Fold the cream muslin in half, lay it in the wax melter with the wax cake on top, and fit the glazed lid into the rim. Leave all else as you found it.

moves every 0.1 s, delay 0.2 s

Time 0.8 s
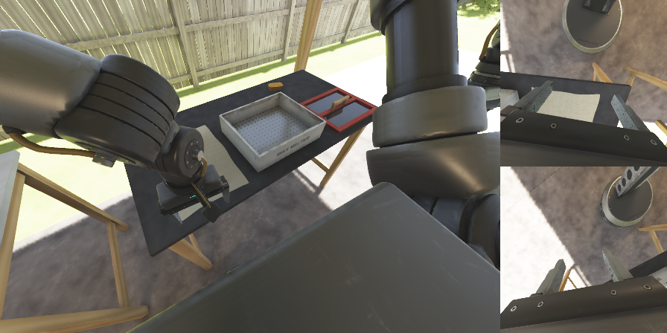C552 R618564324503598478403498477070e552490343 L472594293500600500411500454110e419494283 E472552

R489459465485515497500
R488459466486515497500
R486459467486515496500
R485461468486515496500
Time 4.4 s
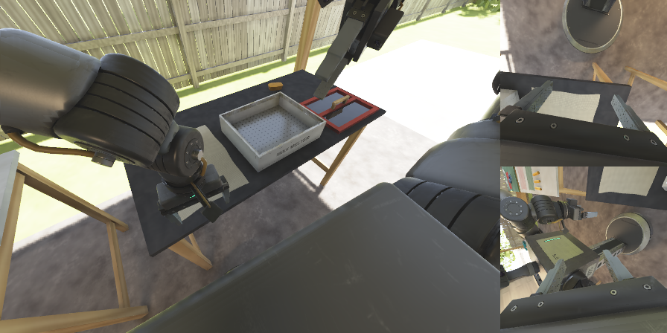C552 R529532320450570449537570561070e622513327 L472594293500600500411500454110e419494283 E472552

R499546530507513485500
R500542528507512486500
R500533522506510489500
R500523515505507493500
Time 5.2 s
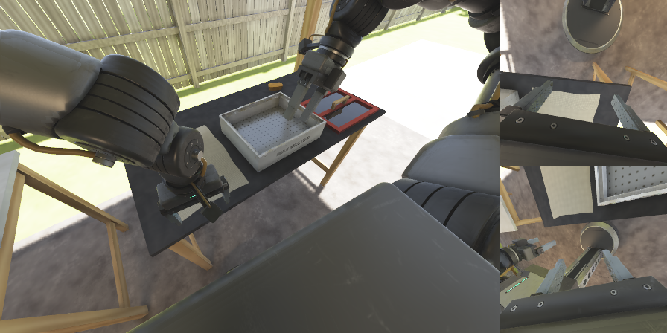C552 R529559337462588471569547555070e614510332 L472594293500600500411500454110e419494283 E472552

R499500500
B500500496
B500500488
B500500477
R502500500 B500500467
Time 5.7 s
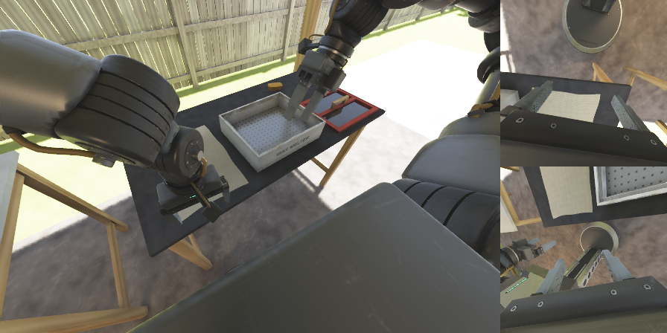C552 R529559337463588471569547555070e614510333 L472594293500600500411500454110e419494283 E472552

B500500456
B500500448
R501500499 L501500500 B500500440
B500500433
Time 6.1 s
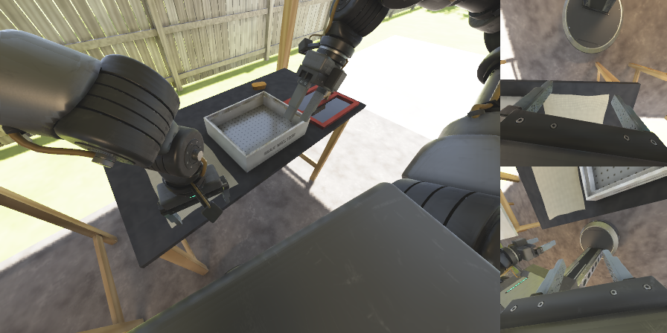C552 R529559337463588471569547555070e614510332 L472594293500600500411500454110e419494283 E472552

B500500427
B500500421
R501499500500501500500 B500500416
B500500415
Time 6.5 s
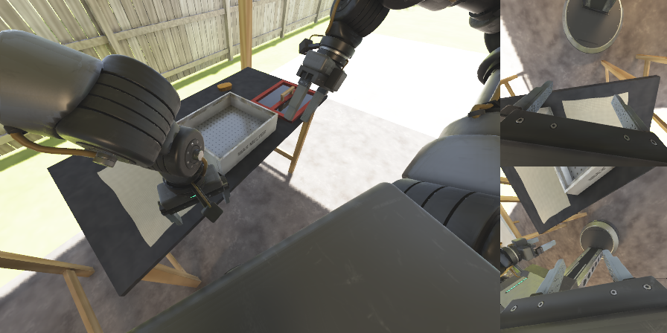C552 R529559337463588471569547555070e611510335 L472594293500600500411500454110e417494280 E472552

B500500415
B500500415
R499500499 B500500417
B500500420
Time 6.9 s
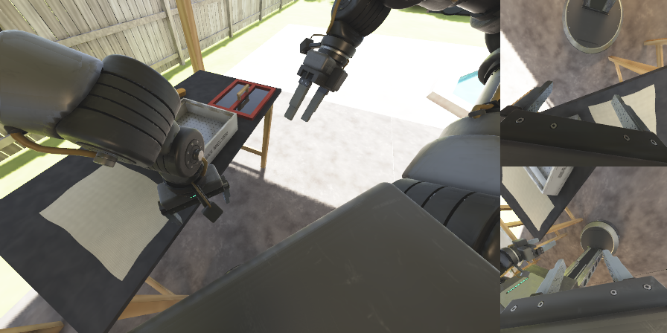C552 R530559337462588472570547554070e611510335 L472594293500600500411500454110e417494280 E472552

B500500424
B500500430
B500500438
B500500445
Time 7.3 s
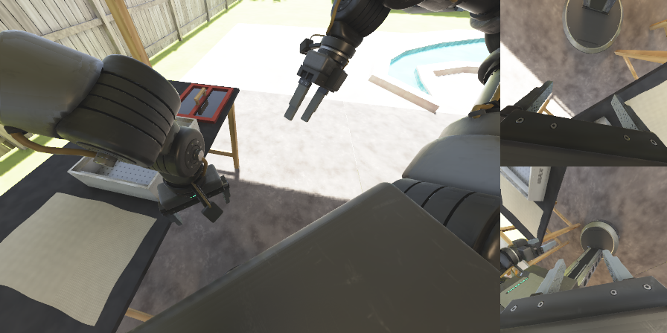C552 R529559337462588472570547554070e611510335 L472594293500600500411500454110e417494281 E472552

B500500454
B500500463
R498500500 B500500473
B500500483
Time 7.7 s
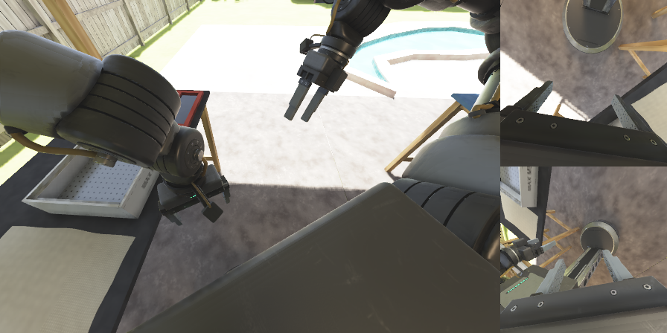C552 R529559337462588472570547554070e613510334 L472594293500600500411500454110e418494282 E472552

R498500500500499500500 L498500499 B501500494
B508500500
B520500501
L499500502 B533500501
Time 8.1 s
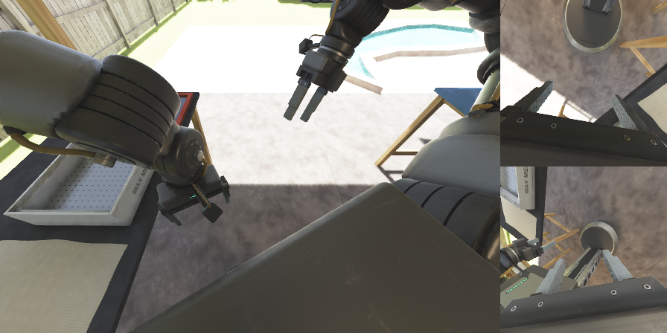C552 R529559337462588472569547555070e614510333 L472594293500600500411500454110e418494284 E472552

B544500500
B554500500
B561500500
B566500500
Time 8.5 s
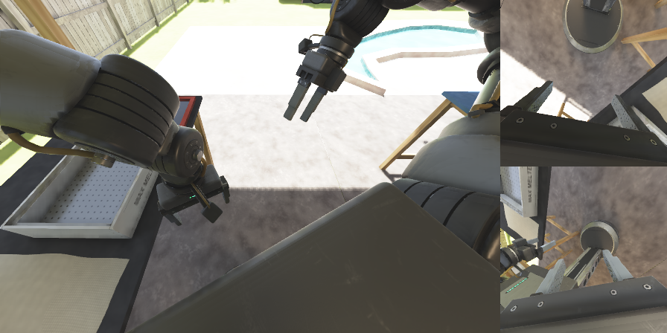C552 R529559337462588472569547555070e615510330 L472594293500600500411500454110e420494281 E472552

B568500500
B567500500
B564500500
B558500500
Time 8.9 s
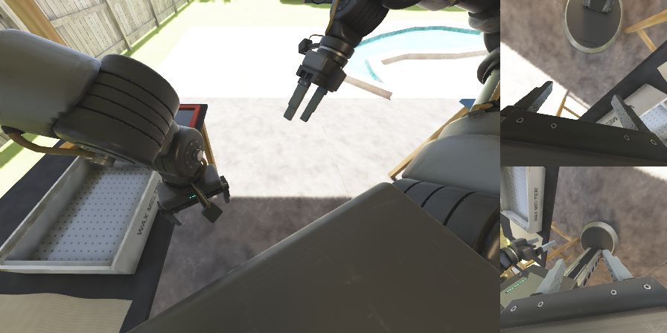C552 R529559337462588471569547555070e616510329 L472594293500600500411500454110e420494280 E472552

B551500500
B539500500
B528500500
B515500500
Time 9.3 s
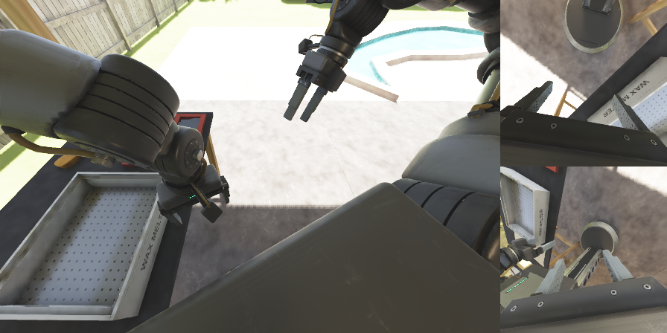C552 R529559337462588471569547554070e615510330 L472594293500600500411500454110e420494280 E472552

B505500503
B500500510
B499500521
R498500500 B499500531
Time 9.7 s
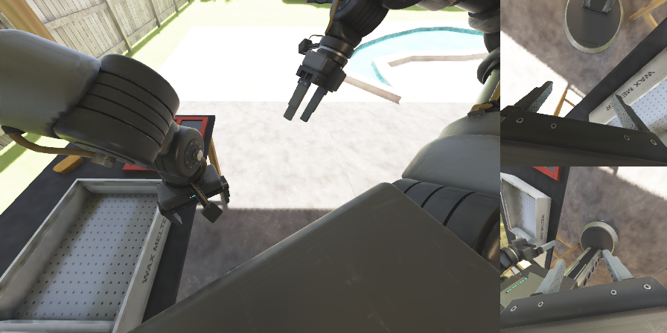C552 R529559337462588471569547555070e614510332 L472594293500600500411500454110e419494283 E472552

B500500541
L498501500 B500500550
R499499499 B500500559
R499499499 B500500566
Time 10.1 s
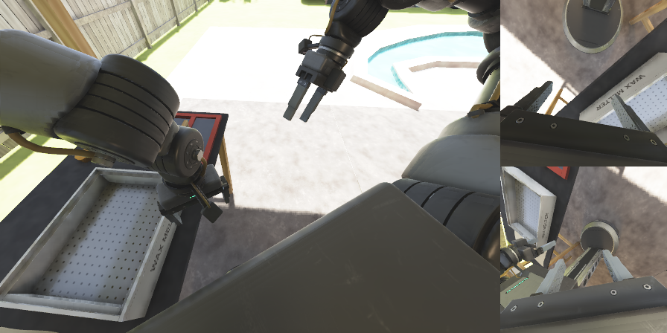C552 R529559337462588471569547555070e616510330 L472594293500600500411500454110e420494284 E472552

L499499499 B500500572
B500500578
B500500581
B500500584
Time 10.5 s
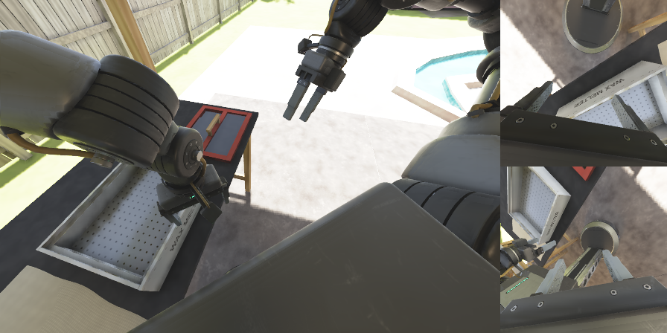C552 R529559337462588471569547555070e617510330 L472594293500600500411500454110e420494285 E472552

R499499499 B500500585
B500500585
B500500584
B500500582
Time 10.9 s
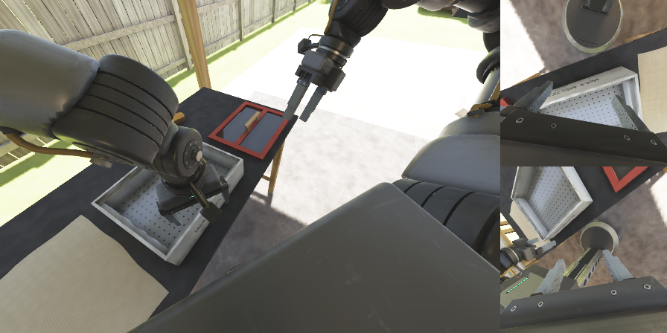C552 R528559337462588471569547555070e617510329 L472594293500600500411500454110e420494285 E472552

B500500577
B500500574
B500500566
B500500558
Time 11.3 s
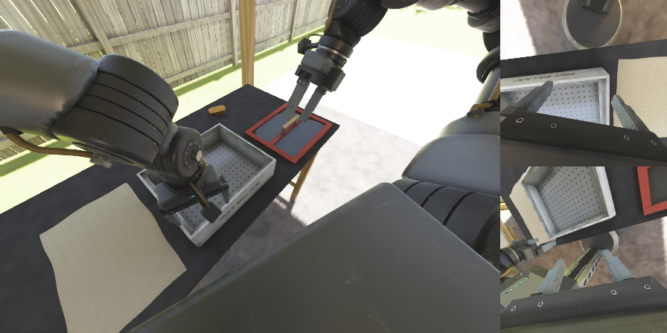C552 R528559337462588471569547555070e614510333 L472594293500600500411500454110e418494283 E472552

R501500500 B500500550
B500500541
L501500500 B500500532
R501500499 B500500521
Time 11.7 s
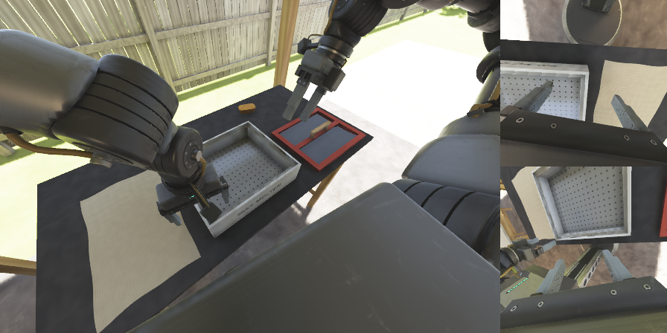C552 R529559337462588471569547555070e614510333 L472594293500600500411500454110e418494283 E472552

R502500499 B500500511
L501500500
hold
hold
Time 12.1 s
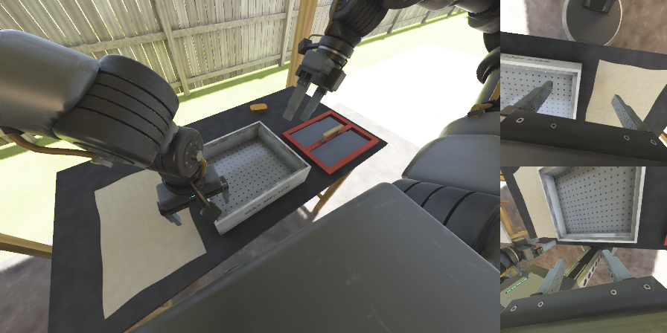C552 R529559337462588471569547555070e614510333 L472594293500600500411500454110e419494283 E472552

hold
hold
E504500
E523501
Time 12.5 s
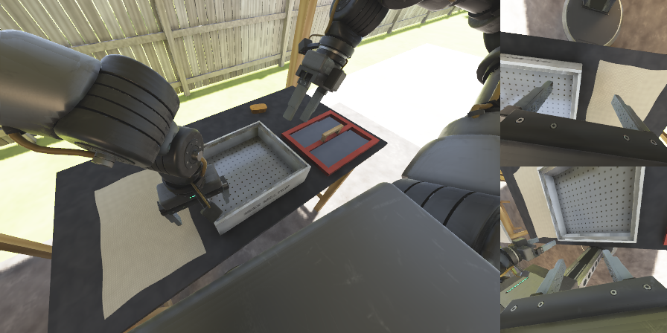C552 R529559337462588471569547555070e614510333 L472594293500600500411500454110e419494283 E472552

E550502
E572503
E575502
E555502
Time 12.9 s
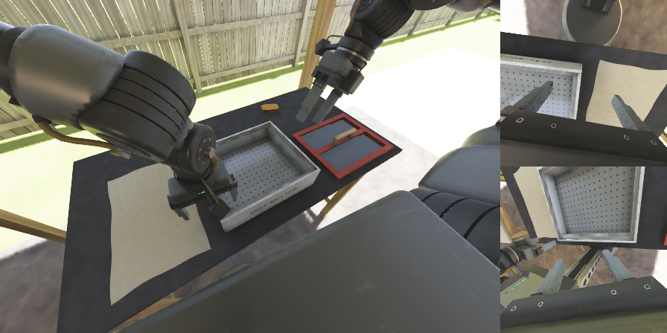C552 R540559333459588476575547547070e624510320 L479594296500600500407500464110e424494292 E479553

hold
hold
hold
hold
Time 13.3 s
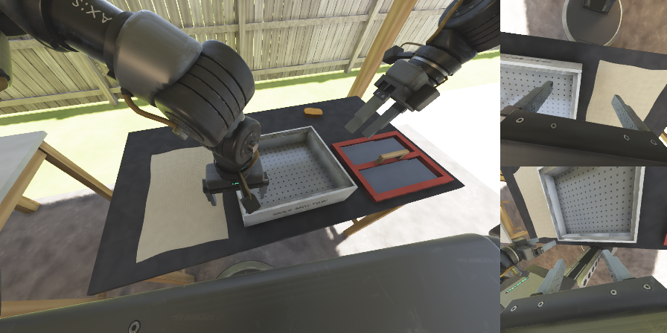C553 R562559322455588485583547529070e641510290 L494594299500600500401500486110e440494307 E492553

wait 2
R493504501499504499500 L495501502500496500460
R485508503499509498500 L488502504500491500500
R475512506498513496500 L481504506500487500500
R469515507497516495500 L477504507500484500500
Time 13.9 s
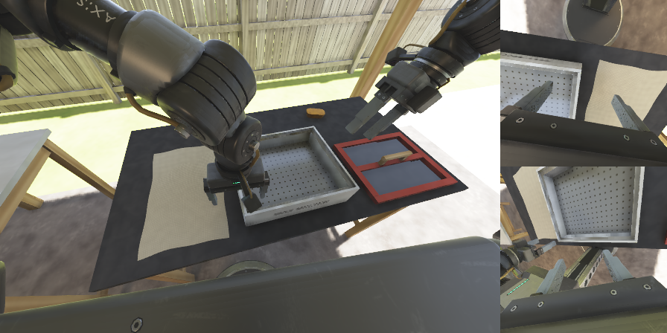C553 R561560322455588487585547525070e640510289 L493594300500600500401500483109e439494308 E492553

R467516508497518495500 L474504508500482500500
R467517507497519495500 L474505508500481500500
R468517507497519495500e472488525 L475505508500481500500
R468517507497519495500e468486525 L475505508500482500500
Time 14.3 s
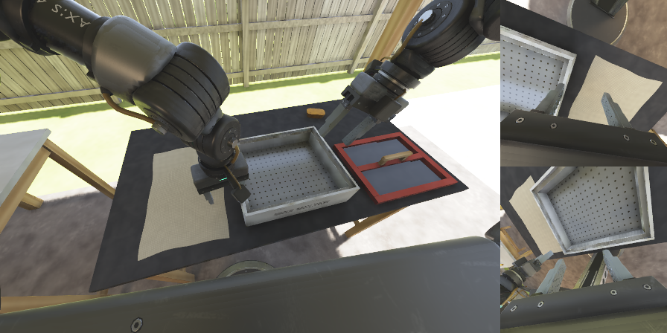C553 R549566325459591493591541503070e635507297 L484596302500600500408500461070e431495309 E492553

R467517508497519495500 L475504508500482500500
R467516507497519495500 L475504508500482500500
R467517507497519494500 L475504509500481500500
R468517507497519494500 L475505508500481500500
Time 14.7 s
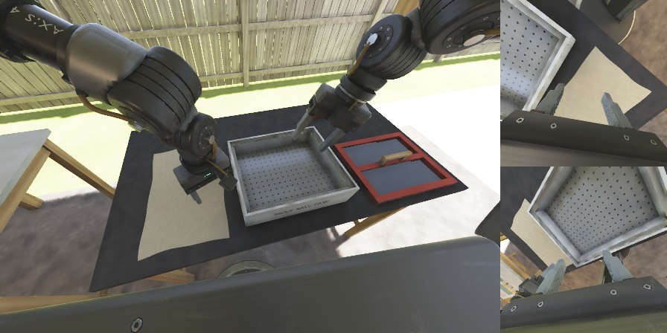C553 R536573328465594498591534477070e622502307 L474598306500600500421500439070e421498309 E492553

R468517507497519495500 L475505508500481501500e477503496
R468516507498519495500 L474505508500482501500e478502494
R469516507498518495500 L475504508500482500500
R469517506497518495500 L476504508500482500500
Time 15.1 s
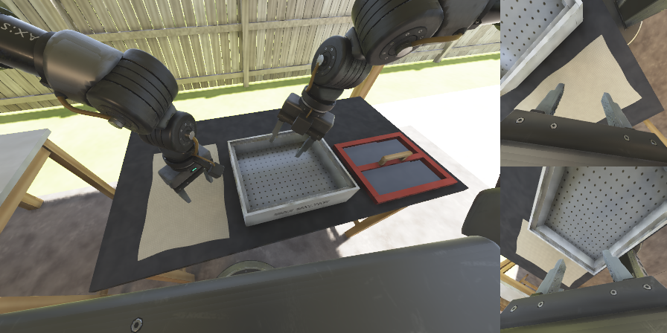C553 R521581331474596503583524449070e600499320 L463600310500600500442500418070e409500307 E492553

R468516507497519495500e450499515 L475504508500482500500
R468517507497519495500 L475505508500482500500
R468517507497519495500 L475505508500481500500
R468517506497518495500 L475505508500482500500
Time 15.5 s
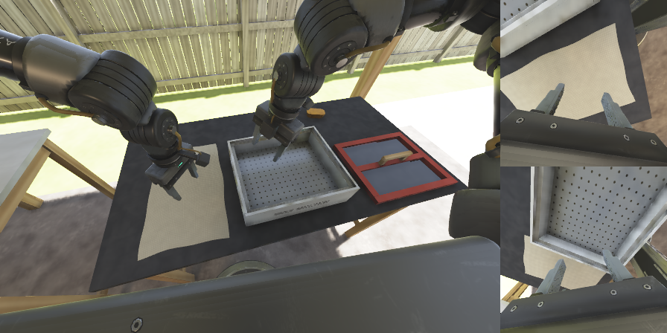C553 R508588334482598504568516429070e580499327 L452602313500600499465500406070e399503305 E492553

R468516506498518494500 L475504508500482501500
R469516505498519494500 L475504508500482501500
R469516505497519495500 L476504508501481500500
R468517505497518495500 L475505508501481500500e481505490
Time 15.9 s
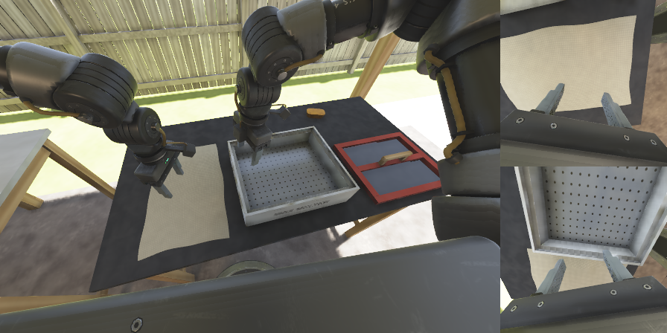C553 R497594336490599504551509414070e565502330 L444603316500600499487499401070e392505303 E492553

R465519505497517495500 L472507510500483500500e480506489
R461523503498516495500 L467509511500484500500e478509488
R458527499499512497500 L460515513500489500500e474515487
R457529494500506499500 L457518514500494500500
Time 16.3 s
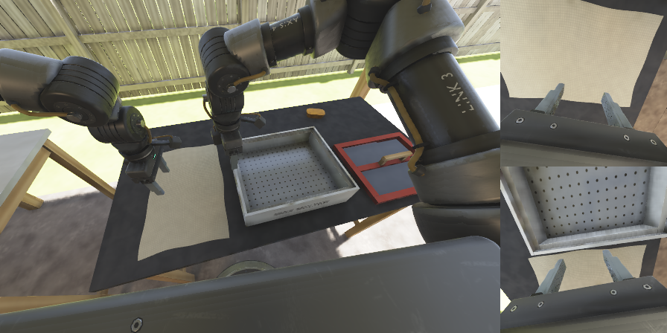C553 R484601338498600501528501404070e545508331 L433606320500600500512500401070e384508299 E492553

R465526493500502500500 L462517512
R476519495 L474512508
R488510498 L487506504
R496503499 L497501502501500501500
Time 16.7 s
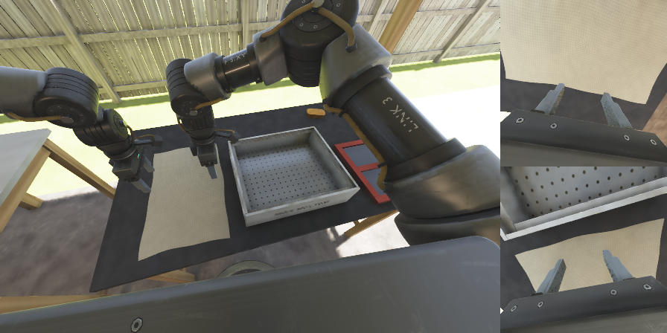C553 R469612336501600500520500402070e527518328 L418613325501600499520499402070e374514294 E492553

L500500500
hold
hold
hold
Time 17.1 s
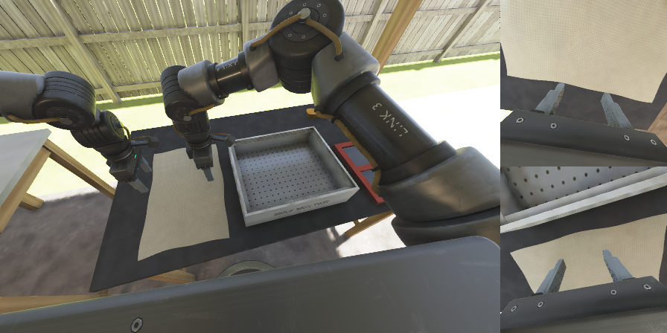C553 R466614336500600500520500402070e523520328 L415614326500600500520500402070e372516293 E492553

R500501500 L501501500
R501510500 L501510499
R501522499 L501521499
R500535499500499500500 L500534498500499500500
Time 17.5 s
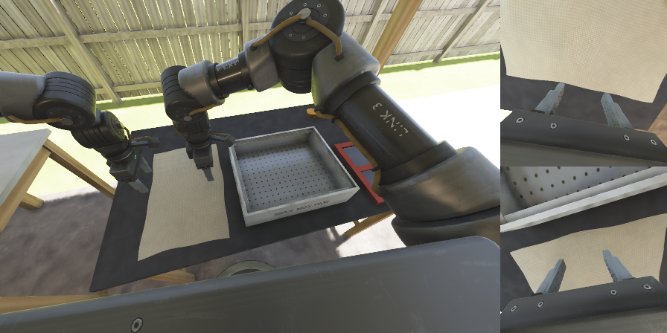C553 R466614336500600500520500402070e523521328 L415614326500600500520500402070e372516293 E492553

R500541499 L500540498
R500537499 L500537497
R500527499 L501527498500500500500
R500516499 L501515498
